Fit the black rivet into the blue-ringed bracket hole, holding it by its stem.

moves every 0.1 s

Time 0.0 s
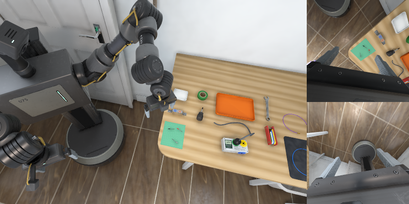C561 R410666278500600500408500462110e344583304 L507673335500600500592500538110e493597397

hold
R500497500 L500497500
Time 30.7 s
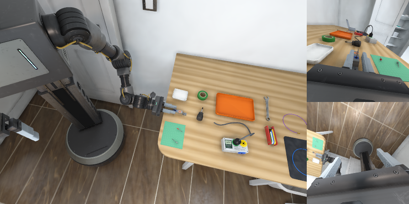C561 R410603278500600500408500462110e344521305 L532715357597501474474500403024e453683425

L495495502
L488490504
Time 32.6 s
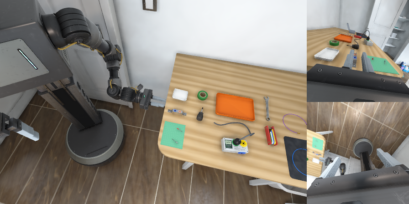C561 R410603278500600500408500462110e344521305 L516703362597501474474500403024e439681436

done
